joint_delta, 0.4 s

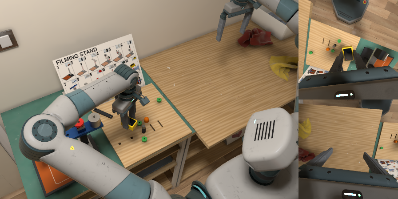R joints 123 40 -108 64 -70 104 -158, 682 -399 348, 0 0 -100, 0 100 0, 128. L joints 127 42 -115 117 115 -79 100, 512 204 219, 0 -1 -100, -55 84 0, 39. Torso joints 621. Camera -92 431 1123, 57 -30 -76, -44 -90 2

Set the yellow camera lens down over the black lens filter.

R500500500499500500500500 L586568480424550397524490
